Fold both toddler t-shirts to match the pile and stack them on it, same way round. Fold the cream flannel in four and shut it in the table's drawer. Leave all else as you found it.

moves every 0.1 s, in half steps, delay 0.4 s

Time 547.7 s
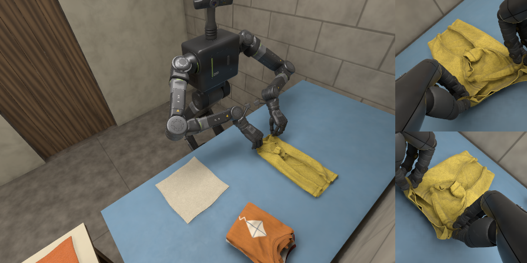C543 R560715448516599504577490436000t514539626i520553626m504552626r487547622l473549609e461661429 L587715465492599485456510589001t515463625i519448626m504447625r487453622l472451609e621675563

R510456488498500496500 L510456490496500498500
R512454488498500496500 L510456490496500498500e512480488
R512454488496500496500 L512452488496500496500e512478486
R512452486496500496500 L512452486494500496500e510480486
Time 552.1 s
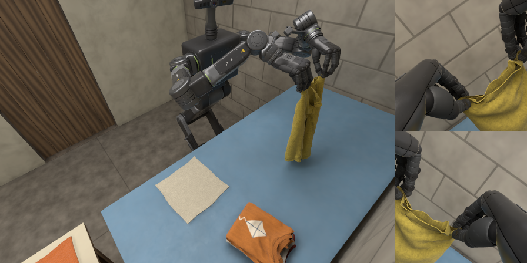C543 R584608418540590484570459442000t514539626i520553626m504552626r487547622l473549609e479611424 L610610437505590457459541582000t515463625i519448626m504447625r487453622l472451609e627625533

R498480502 L500480502
hold
hold
hold
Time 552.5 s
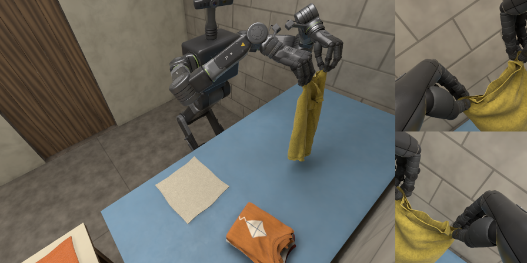C543 R584603418541590484570458442000t514539626i520553626m504552626r487547622l473549609e480608425 L610605437505590457459541582000t515463625i519448626m504447625r487453622l472451609e626622532

hold
hold
hold
R498496502
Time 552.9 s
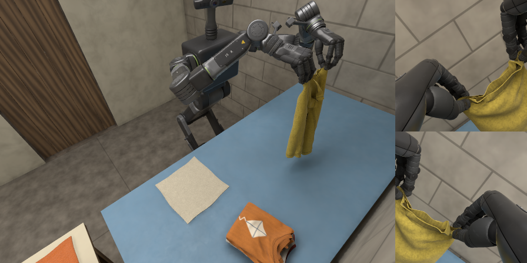C543 R584602418541590484570458442000t514539626i520553626m504552626r487547622l473549609e480608425 L610604437505590457459541582000t515463625i519448626m504447625r487453622l472451609e626621531

hold
hold
hold
hold
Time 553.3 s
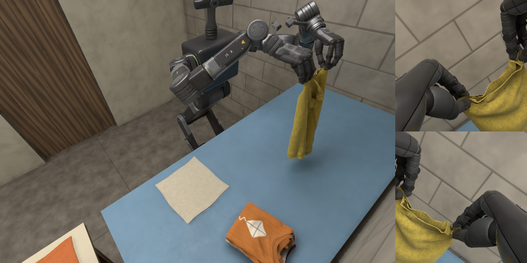C543 R584602418541590484570458442000t514539626i520553626m504552626r487547622l473549609e480608425 L610604437505590457459541582000t515463625i519448626m504447625r487453622l472451609e626621532

hold
hold
hold
hold
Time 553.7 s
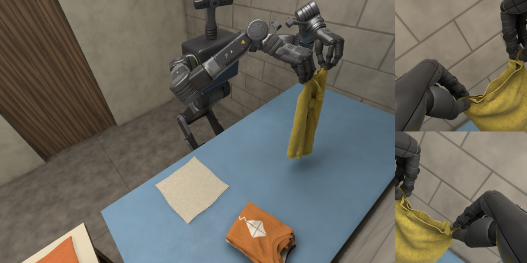C543 R584601418541590484570458442000t514539626i520553626m504552626r487547622l473549609e480608425 L610604437505590457459541582000t515463625i519448626m504447625r487453622l472451609e626621532

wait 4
R498492502 L498492504
R496486502 L498484504498500498500
R496478500 L498476506
R494476500 L498474506
R494474500 L498470506
R494474500 L498470506
R496474500 L500470506
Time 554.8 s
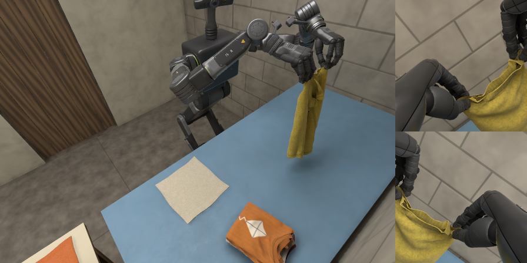C543 R584600418541590484570458442000t514539626i520553626m504552626r487547622l473549609e480607425 L610602437506590456460542581000t515463625i519448626m504447625r487453622l472451609e626620531

R496474500 L500472506
R496478500 L500474504500500498500
R496482500500500498500 L498480504
R496488500 L498488504
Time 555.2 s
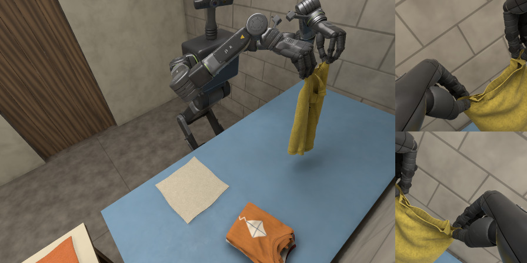C543 R583595417541590484570458442000t514539626i520553626m504552626r487547622l473549609e481604426 L610597438506590456460542581000t515463625i519448626m504447625r487453622l472451609e625616531

hold
hold
hold
hold
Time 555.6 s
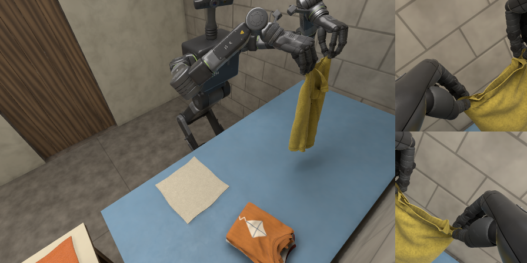C543 R583592417541590484570458442000t514539626i520553626m504552626r487547622l473549609e481603426 L610593438506590456460542581000t515463625i519448626m504447625r487453622l472451609e624614530

hold
hold
hold
hold
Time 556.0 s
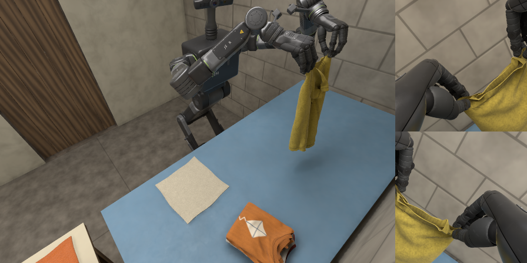C543 R583591417541590484570458442000t514539626i520553626m504552626r487547622l473549609e481603426 L610593438506590456460542581000t515463625i519448626m504447625r487453622l472451609e624614530

hold
hold
B500499500
L498496502 B502493501
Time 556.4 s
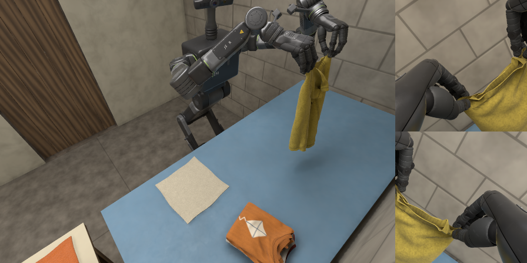C543 R583591417541590484570458442000t514539626i520553626m504552626r487547622l473549609e481603426 L610593438506590456460542581000t515463625i519448626m504447625r487453622l472451609e624614530

B506485501
B510475502
B513467502
B516459503
B518452504
B520447505
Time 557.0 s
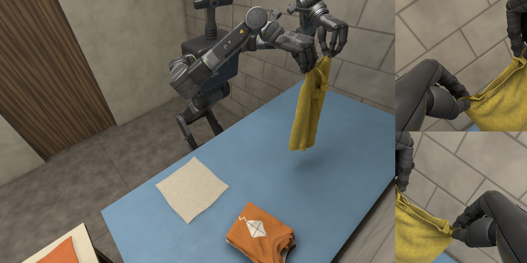C543 R581591413541590484570457442000t514539626i520553626m504552626r487547622l473549609e478603421 L608592435506590456460543581000t515463625i519448626m504447625r487453622l472451609e621614525

B522442505
B524439505
B524437505
B524437505
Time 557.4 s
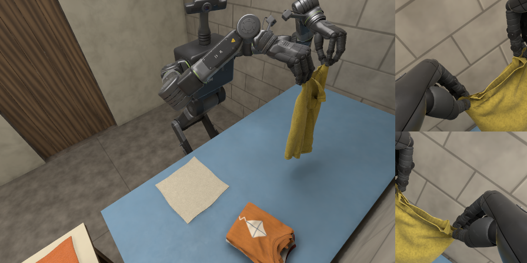C543 R570592394541590485570458443000t514539626i520553626m504552626r487547622l473549609e468603402 L597592416507590456459542581000t515463625i519448626m504447625r487453622l472451609e610614508

B524437505
B523440505
B522444504
B520448504
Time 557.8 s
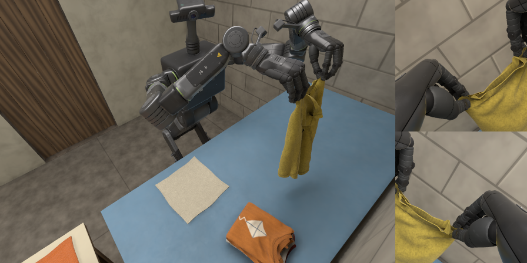C543 R560592373542590485571458444000t514539626i520553626m504552626r487547622l473549609e456603377 L586593396508590456458542580000t515463625i519448626m504447625r487453622l472451609e596614485

B518454504
B515460503
B512468502
B509477502
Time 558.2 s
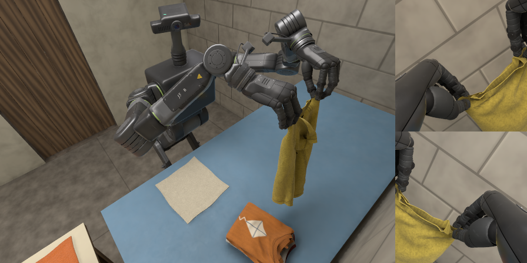C543 R547591350542590486572458445000t514539626i520553626m504552626r487547622l473549609e445603353 L574592373508590457457542580000t515463625i519448626m504447625r487453622l472451609e583614463

B505486502
hold
hold
hold
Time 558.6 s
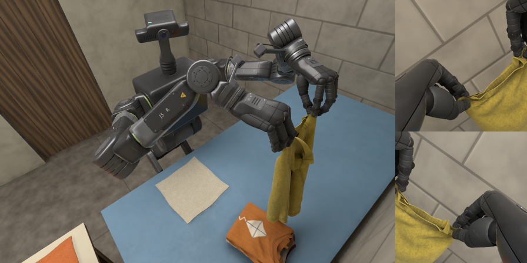C543 R540592336542590486572458445000t514539626i520553626m504552626r487547622l473549609e438603340 L566592358509590457456542579000t515463625i519448626m504447625r487453622l472451609e576614451

hold
hold
hold
hold
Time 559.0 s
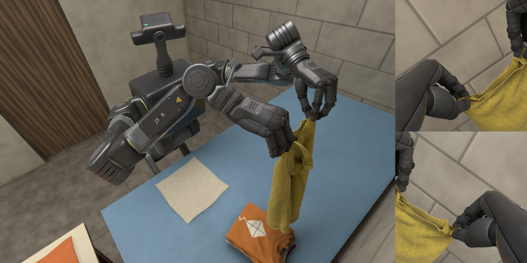C543 R540591335542590486573457446000t514539626i520553626m504552626r487547622l473549609e438603339 L566592358509590457456543579000t515463625i519448626m504447625r487453622l472451609e575614450

hold
hold
hold
hold
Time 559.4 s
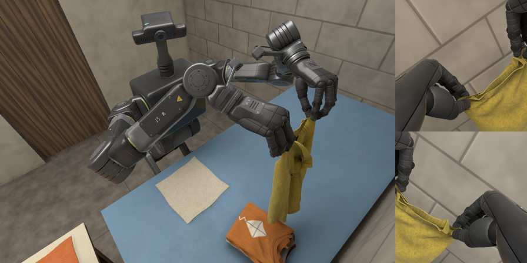C543 R540592334542590486573458446000t514539626i520553626m504552626r487547622l473549609e438603338 L566592357509590457456542579000t515463625i519448626m504447625r487453622l472451609e575614450

hold
hold
hold
hold
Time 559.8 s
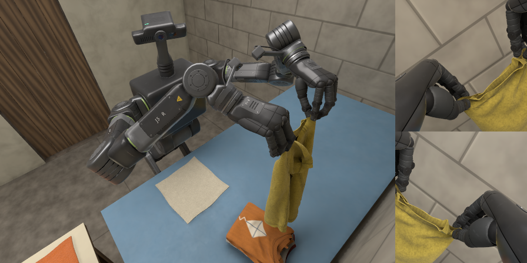C543 R540591335542590486573458446000t514539626i520553626m504552626r487547622l473549609e438603338 L566592358509590457456543579000t515463625i519448626m504447625r487453622l472451609e575614450

hold
hold
hold
hold
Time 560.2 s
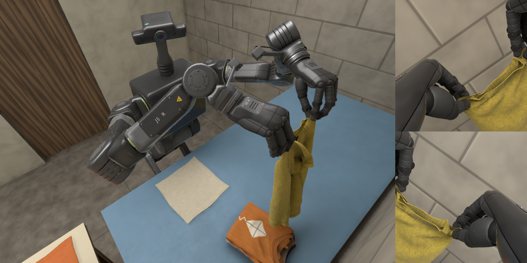C543 R540591334542590486573458446000t514539626i520553626m504552626r487547622l473549609e438603338 L566592357509590457456542579000t515463625i519448626m504447625r487453622l472451609e575614450

hold
hold
hold
hold
